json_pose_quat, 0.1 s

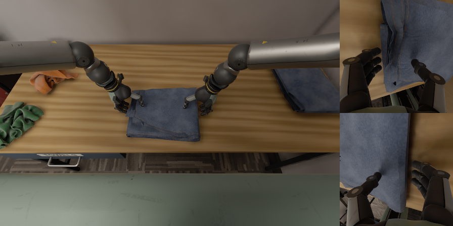R 492 -114 824, -1 32 -95, 0 -95 -32, 69, tips 0 -44 145, 23 42 146, 0 43 146, -23 43 146. L 503 173 824, 0 -33 -95, -1 -95 33, 69, tips 0 44 145, 23 -43 146, 0 -43 146, -23 -43 146. Base. Head 0 60. Camera 122 0 1428, 49 0 -87, 0 -100 0
{"right": {"position": [0.492, -0.114, 0.824], "rotation": [0.162, -0.987, 0.002, 0.003], "gripper": 0.069, "thumb": [0.000, -0.044, 0.145], "index": [0.023, 0.042, 0.146], "middle": [0.000, 0.043, 0.146], "ring": [-0.023, 0.043, 0.146]}, "left": {"position": [0.503, 0.173, 0.824], "rotation": [0.165, 0.986, -0.004, -0.001], "gripper": 0.069, "thumb": [0.000, 0.044, 0.145], "index": [0.023, -0.043, 0.146], "middle": [0.000, -0.043, 0.146], "ring": [-0.023, -0.043, 0.146]}, "base": [0.000, 0.000, 0.000], "head": [0.001, 1.052]}

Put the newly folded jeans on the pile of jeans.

{"right": {"position": [0.492, -0.113, 0.817], "rotation": [0.163, -0.987, 0.002, 0.002], "gripper": 0.071, "thumb": [0.000, -0.045, 0.145], "index": [0.023, 0.043, 0.146]}, "left": {"position": [0.503, 0.172, 0.817], "rotation": [0.165, 0.986, -0.004, 0.000], "gripper": 0.070}}
